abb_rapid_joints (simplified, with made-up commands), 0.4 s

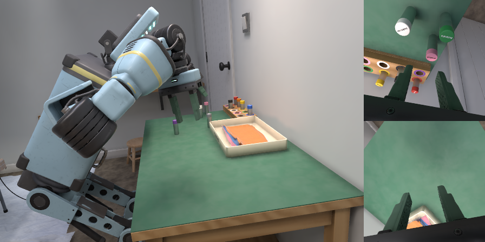R joints 143 79 -72 121 104 -115 -18, 398 -407 986, 14 -7 -99, -87 47 -16, 45. L joints 139 57 -89 117 -103 85 -118, 561 271 917, 48 2 -88, -4 100 0, 40. Torso joints 265. Base. Camera 331 -1109 1178, 7 96 -27, 99 -10 -11
T_ROB_R: MoveAbsJ [143.5,79.1,-72.0,121.1,103.6,-115.2,-17.5], v10, fine, tool0;
T_ROB_R: g_MoveTo 44.8;
T_ROB_L: MoveAbsJ [139.3,57.3,-88.8,116.9,-103.2,84.7,-117.7], v10, fine, tool0;
T_ROB_L: g_MoveTo 39.6;
Set_torso [265.2];
Set_base [0.0,0.0,0.0];

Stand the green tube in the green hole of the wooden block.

T_ROB_R: MoveAbsJ [143.5,79.1,-72.0,121.0,103.5,-115.2,-17.6], v10, fine, tool0;
T_ROB_L: MoveAbsJ [138.5,67.0,-87.2,129.5,-102.4,85.4,-116.7], v200, fine, tool0;
